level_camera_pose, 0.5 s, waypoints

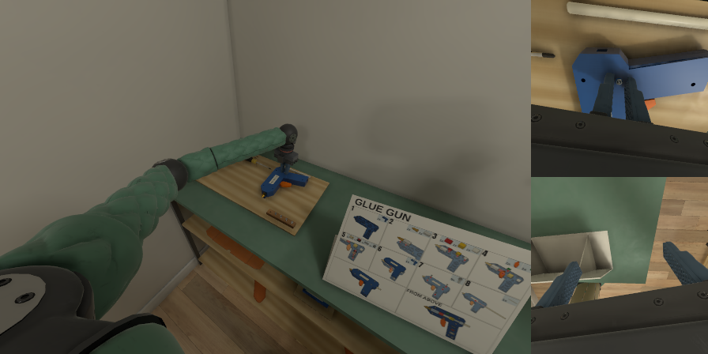R 721 312 272, 0 100 0, 94 0 -34, 110. L 94 625 777, 0 100 0, 74 0 -67, 16. Base. Head 20 40. Camera 1479, 0 65 76, 100 1 0
R680578318500600500594500466110 L524656444500600500574500433016 B500500500 E500500

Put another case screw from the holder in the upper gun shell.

L521650434499600500584500446016
